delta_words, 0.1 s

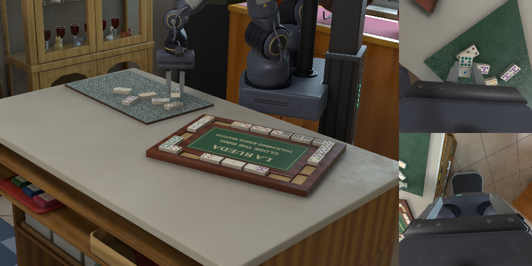R 64 397 2301, 0 100 0, 35 0 94, 110. L -59 648 1931, 0 100 1, -100 0 -7, 27. Base. Camera 713, 1 38 92, 100 -3 0

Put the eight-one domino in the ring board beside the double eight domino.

R right 0 tipaway 0 L right 9 near 62 cw 8 close 12
